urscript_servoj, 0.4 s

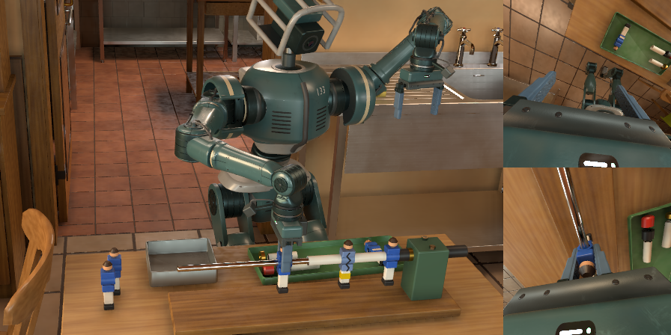R joints 93 36 -93 65 -88 89 -49, 587 -271 132, 1 0 -100, -97 22 -1, 24. L joints -14 136 43 109 139 -92 44, 345 234 372, 0 0 -100, 0 -100 0, 110. Torso joints 356. Base. Camera 1870 -972 984, -83 39 -39, 41 91 5
servoj([1.6179, 0.6343, -1.6284, 1.1303, -1.5276, 1.5497, -0.8492]) # right
rq_move(198) # right
servoj([-0.2445, 2.3805, 0.7537, 1.9077, 2.4280, -1.6037, 0.7710]) # left
rq_move(0) # left
set_torso([0.356])
set_base([0.000, 0.000, 0.0000])

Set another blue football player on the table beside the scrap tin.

servoj([1.6160, 0.8364, -1.6196, 1.1661, -1.5391, 1.5581, -1.0152]) # right
rq_move(254) # right
set_base([0.000, 0.000, -0.0003])
